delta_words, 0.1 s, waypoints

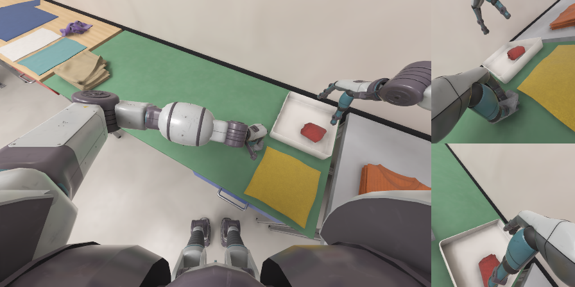R 482 490 424, 0 100 0, -1 0 100, 119, tips 21 -14 152, 30 128 154, 6 130 155. L 191 651 338, 10 99 7, -76 12 -64, 10, tips 22 -43 153, 29 -73 154, 6 -73 155. Base. Head 0 63. Camera 1514, 0 89 45, 100 0 0

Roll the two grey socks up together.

R up 1 away 1 tipaway 0t500501500i500500500m500500500 L right 3 up 6 away 4 tipnear 3 ccw 1 tipleft 3 close 10t500496499i500503499m500502498 B500500500
